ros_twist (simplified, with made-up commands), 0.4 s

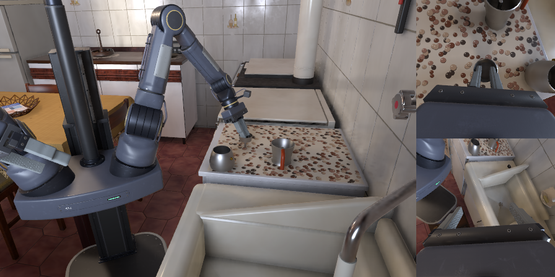R 460 -19 291, -15 71 -68, 71 56 42, 110. L 59 587 59, 41 28 -87, 57 -82 0, 19. Camera 999 117 560, -85 28 -44, 33 94 -3

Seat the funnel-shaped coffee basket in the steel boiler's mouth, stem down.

right_twist: {linear: {x: -0.007, y: 0.007, z: -0.003}, angular: {x: 0.00, y: 0.01, z: 0.00}}
right_gripper: {position: 0.110}
left_twist: {linear: {x: 0.001, y: -0.001, z: 0.010}, angular: {x: 0.00, y: 0.00, z: -0.02}}
left_gripper: {position: 0.024}
